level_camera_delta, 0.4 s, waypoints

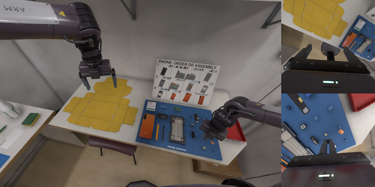R 366 649 260, 0 100 0, 79 0 -61, 7. L -177 365 382, 0 100 0, 99 0 13, 110. Base. Camera 703, 0 74 68, 100 0 0

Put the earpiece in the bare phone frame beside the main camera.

R434500580500573500499 L500500500500500500500 B500500500
